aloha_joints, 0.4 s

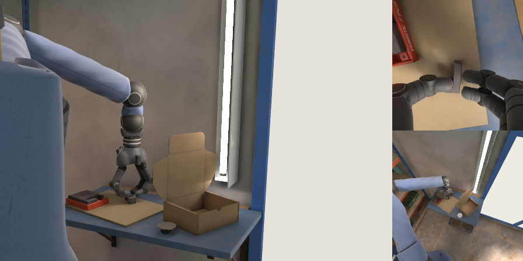R joints 110 5 109 107 64 13 -114, 557 -713 31, 0 0 -100, 5 -100 0, 14, tips 0 -19 158, 15 16 159, -15 17 159. Torso joints 521. Base. Camera -735 -10 516, 79 -59 -17, -60 -80 3
[1.921, 0.086, 1.907, 1.864, 1.122, 0.227, -1.990, 0.09, 0.000, -0.019, 0.158, 0.015, 0.016, 0.159, -0.015, 0.017, 0.159, 0.521, 0.000, 0.000, 0.000]

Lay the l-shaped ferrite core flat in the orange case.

[1.921, 0.085, 1.907, 1.864, 1.122, 0.226, -1.990, 0.04, 0.000, -0.015, 0.158, 0.015, 0.013, 0.160, -0.015, 0.013, 0.160, 0.521, 0.000, 0.000, 0.000]
